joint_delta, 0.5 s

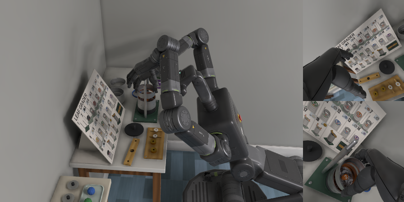R joints 11 136 55 121 109 -71 66, 490 -170 150, 0 0 -100, 100 0 0, 93, tips 16 -7 124, 22 99 126, 4 101 125, -13 99 122, -27 91 109. L joints 168 20 -71 77 99 -115 61, 476 71 350, 0 0 -100, -100 0 0, 96, tips 15 12 123, 21 -106 124, 4 -106 125, -13 -107 122, -28 -104 102. Torso joints 31. Base. Camera 343 1272 1132, 7 -81 -59, -100 -8 0

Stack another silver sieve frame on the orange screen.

R494496499495514495490485t500553498i497473502m502479499r501494501l500502499 B500500500
